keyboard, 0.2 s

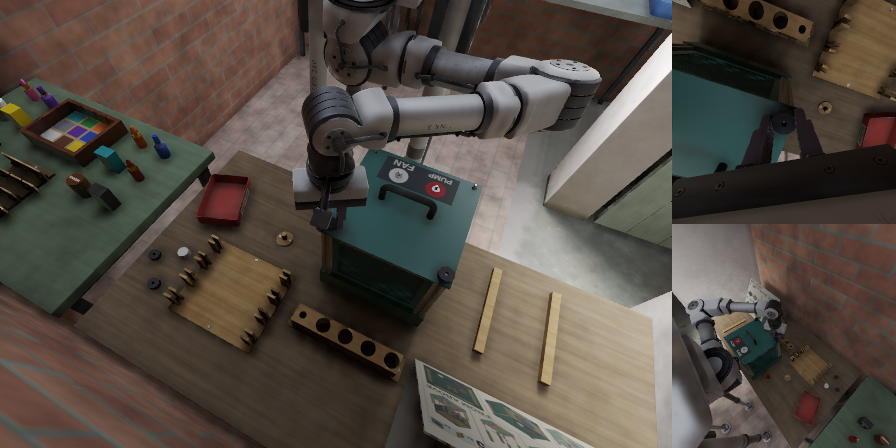R 3 494 324, 0 100 0, -100 0 -10, 26. Base. Camera 748, 3 84 54, 100 -3 0

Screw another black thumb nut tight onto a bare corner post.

> e25 x10
